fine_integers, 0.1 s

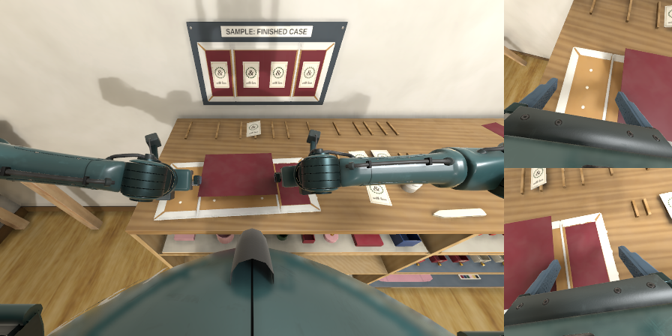R 452 -132 71, 62 -5 -78, 4 -99 10, 108. L 432 209 78, 61 14 -78, 7 -99 -12, 108. Base. Head 0 48. Camera 108 0 486, 67 0 -74, 0 -100 0
45170,-13167,7129,28857,1154,10030,10802,43244,20893,7756,-28326,-426,-9844,10806,0,0,0,6,8373

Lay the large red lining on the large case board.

45079,-12747,7193,28993,1222,10086,10977,43202,20513,7841,-28479,-368,-9926,10980,0,365,0,-11,8368
